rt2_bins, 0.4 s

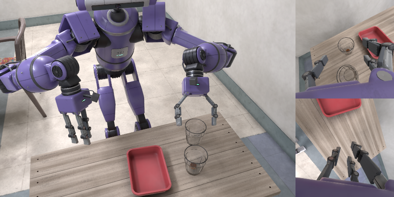R 616 -252 146, 35 4 -94, 72 -65 24, 30. L 701 142 161, 70 -22 -68, -31 -95 -1, 112. Camera 1284 -216 833, -74 22 -64, 30 95 -1

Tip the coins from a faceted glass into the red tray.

0 128 100 130 128 128 112 194 147 119 110 126 131 130 32
